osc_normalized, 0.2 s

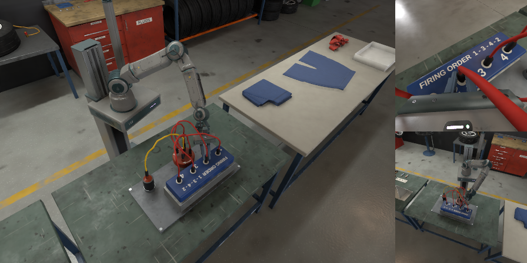R 687 -48 172, 50 -51 -70, -71 -70 1, 18. Base. Camera 1021 -712 1117, -36 60 -71, 84 54 4

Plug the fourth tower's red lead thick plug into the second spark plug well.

[-0.005, 0.000, -0.091, 0.000, 0.000, 0.000, 1.00, 0.000, 0.000, 0.000]
